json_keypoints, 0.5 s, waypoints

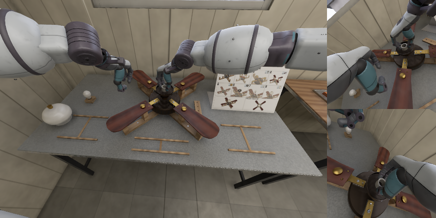R 770 98 193, 0 1 -100, 72 70 1, 27, tips 20 34 153, 34 80 154, 9 83 154. L 640 263 274, 0 0 -100, -100 3 0, 16, tips 24 -32 133, 26 -83 135, 9 -54 93. Base. Camera 216 13 621, 66 11 -75, 16 -99 0
{"right": {"points": [770.7, 96.9, 312.9, 753.7, 81.9, 192.8, 787.1, 114.4, 193.1], "thumb": [20.5, 34.4, 152.6], "index": [34.2, 80.1, 154.1], "middle": [9.0, 82.6, 154.4]}, "left": {"points": [639.4, 262.3, 394.3, 621.5, 263.2, 274.3, 657.5, 262.3, 274.3], "thumb": [24.4, -32.5, 133.3], "index": [26.1, -83.4, 134.9], "middle": [8.8, -54.4, 92.8]}, "base": [0.0, 0.0, 0.000]}

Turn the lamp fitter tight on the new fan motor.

{"right": {"points": [769.3, 101.5, 312.8, 753.3, 102.2, 192.8, 785.2, 102.9, 192.8], "thumb": [23.7, 59.3, 144.7], "index": [32.1, 68.3, 150.8], "middle": [8.1, 70.5, 150.4]}, "left": {"points": [639.4, 262.2, 394.5, 621.7, 263.1, 274.4, 657.6, 262.1, 274.5], "thumb": [24.5, -32.3, 133.2], "index": [25.8, -82.6, 135.0], "middle": [8.9, -54.4, 92.9]}, "base": [-0.2, 0.0, 0.000]}
